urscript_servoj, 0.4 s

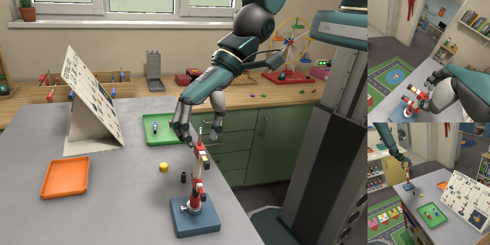R joints -8 47 114 -20 19, 596 101 1029, 2 20 -98, 99 -12 0, 33, tips 15 23 124, 24 71 125, 6 71 125. Torso joints 866. Base. Camera 809 459 1282, -39 -79 -47, -91 42 4
servoj([-0.1406, 0.8263, 1.9953, -0.3477, 0.3253])
rq_move(168)
set_thumb([0.015, 0.023, 0.124])
set_index([0.024, 0.071, 0.125])
set_middle([0.006, 0.071, 0.125])
set_torso([0.866])
set_base([0.000, 0.000, 0.0000])

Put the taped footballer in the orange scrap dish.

servoj([-0.1402, 0.8928, 1.9701, -0.3915, 0.3255])
